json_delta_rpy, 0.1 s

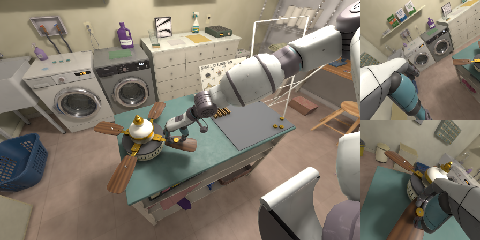R 528 -190 120, 1 0 -100, 52 85 0, 30, tips 21 33 153, 34 83 155, 9 83 154. L 455 478 557, 0 0 -100, -100 0 0, 119, tips 21 14 152, 30 -130 154, 6 -130 154. Base. Head -25 46. Camera 152 -33 684, 63 -29 -72, -42 -91 0

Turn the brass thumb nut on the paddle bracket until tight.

{"right": {"position": {"x": 0.0, "y": 0.0, "z": 0.3}, "rotation": {"roll": 0.0, "pitch": -0.1, "yaw": 3.2}}}
